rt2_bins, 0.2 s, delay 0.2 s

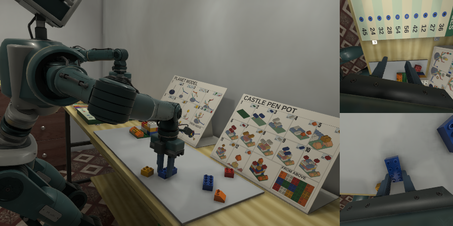R 333 -388 28, 0 0 -100, 27 -96 0, 30. L 414 206 163, 0 0 -100, 96 -28 0, 48. Base. Camera -106 -1029 441, 55 80 -26, 83 -55 8

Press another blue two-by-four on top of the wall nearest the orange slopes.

0 129 130 146 128 128 129 255 128 128 128 128 128 128 143 128 128 128
